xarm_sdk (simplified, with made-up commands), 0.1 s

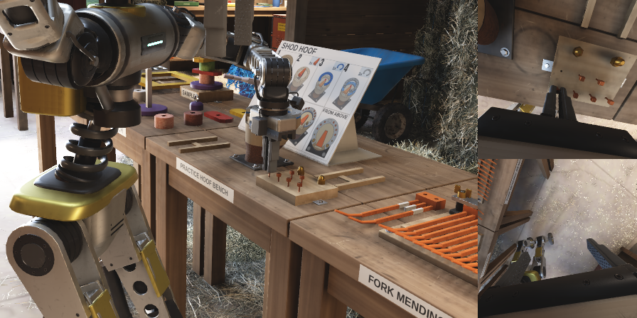R 352 -381 383, 0 0 -100, 0 -100 0, 110. L 298 220 48, 0 1 -100, 72 -69 -1, 7. Base. Camera 519 -1034 452, -22 93 -29, 97 24 4
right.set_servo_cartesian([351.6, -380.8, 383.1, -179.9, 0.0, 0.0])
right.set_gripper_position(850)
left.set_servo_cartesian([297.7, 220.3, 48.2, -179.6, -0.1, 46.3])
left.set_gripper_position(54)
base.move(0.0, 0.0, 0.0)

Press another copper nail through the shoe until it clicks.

left.set_servo_cartesian([297.7, 220.3, 52.2, -179.6, -0.1, 46.3])
left.set_gripper_position(0)
base.move(0.0, 0.1, 0.0)
